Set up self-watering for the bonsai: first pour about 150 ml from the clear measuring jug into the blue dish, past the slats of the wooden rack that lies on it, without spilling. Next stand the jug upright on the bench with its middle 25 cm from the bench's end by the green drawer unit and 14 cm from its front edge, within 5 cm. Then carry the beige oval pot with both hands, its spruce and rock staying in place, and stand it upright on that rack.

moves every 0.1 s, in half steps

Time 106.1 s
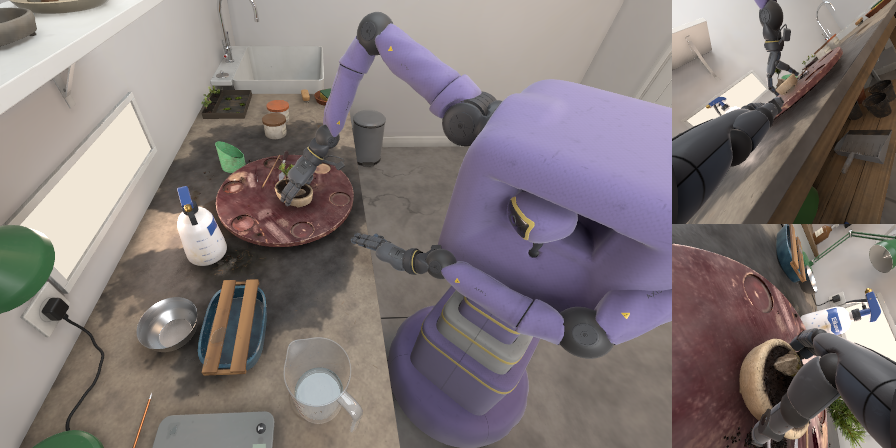C545 R471668453471593524439501420082t516488604i526593605m507593605e526560474 L531681397464590525577544453027t552412564i526369584m507369584e617643322

hold
hold
hold
hold
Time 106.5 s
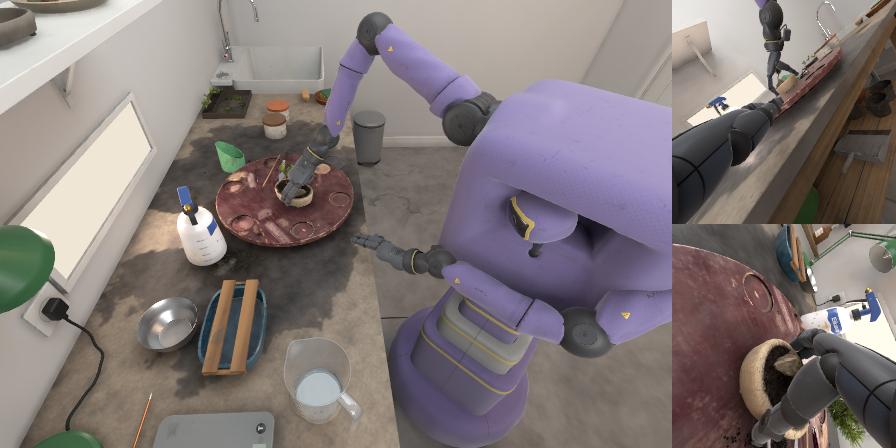C545 R471668453471593524439501420082t516488604i526593605m507593605e526560474 L531681397464590525577544453027t552412564i526369584m507369584e617643322

hold
hold
hold
hold
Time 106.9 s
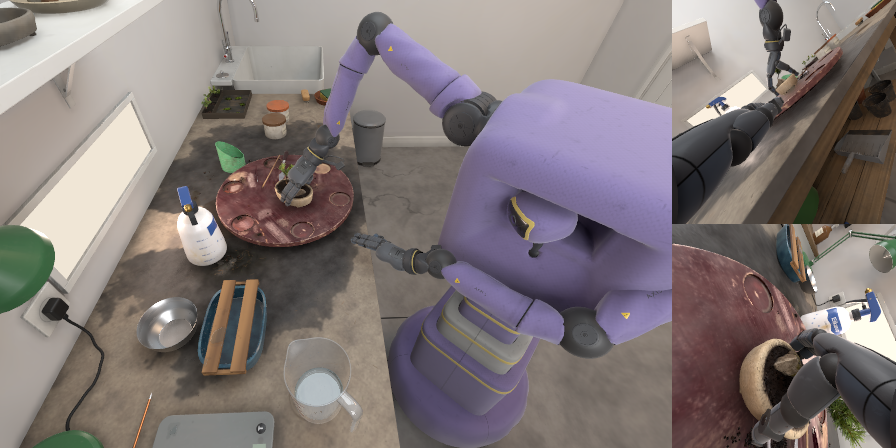C545 R471668453471593524439501420082t516488604i526593605m507593605e526560474 L531681397464590525577544453027t552412564i526369584m507369584e617643322

hold
hold
hold
hold
